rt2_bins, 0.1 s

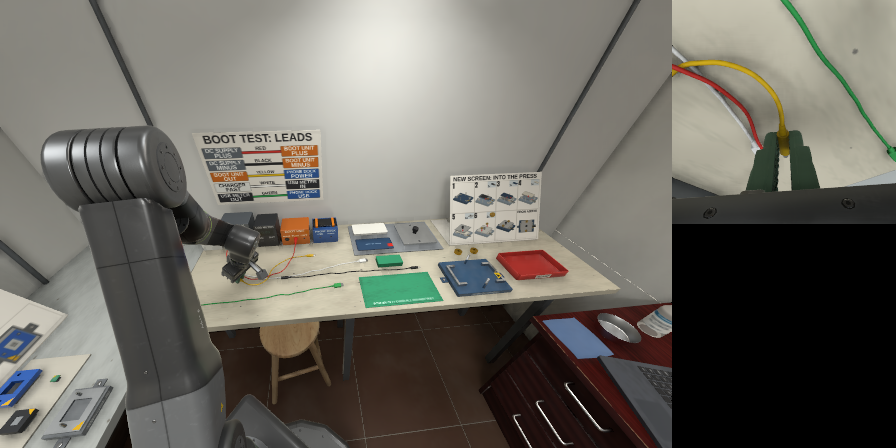R 441 -336 46, 40 4 -91, -9 100 0, 9. Base. Camera -123 -76 666, 42 -68 -60, -85 -53 0

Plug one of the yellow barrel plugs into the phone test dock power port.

0 113 118 130 128 129 114 255 128 128 128
